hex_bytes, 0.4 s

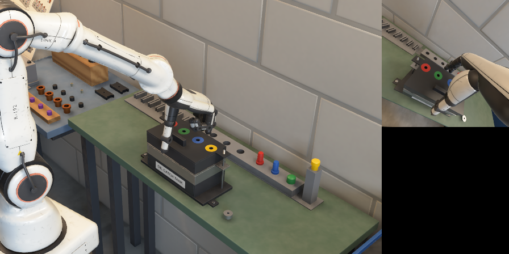R 6 918 1369, -1 100 1, 74 0 68, 135, tips 21 -12 176, 34 144 179, 9 145 178, -14 57 94, -31 55 84. Base. Camera 1059, 1 54 84, 100 -2 0

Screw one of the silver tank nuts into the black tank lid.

6AD85459C7F47FE8032B48008957FD7FD7797FE80174E800800800800800800800800800800
